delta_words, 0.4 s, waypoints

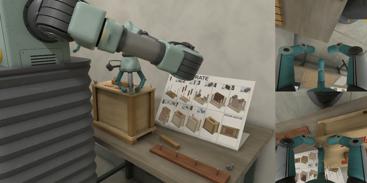R -28 232 843, 3 100 -1, -3 1 100, 37, tips 0 -26 133, 23 13 133, -23 13 132. L -398 102 1257, 0 100 0, 9 0 -100, 37, tips 0 27 133, 23 -13 132, -23 -13 132. Base. Camera 1261, 0 26 97, 100 1 0

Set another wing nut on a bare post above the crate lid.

R right 25 up 46 near 14 ccw 2t500500499i500500500m500500500 L right 0 open 1t500501500i500500500m500500500
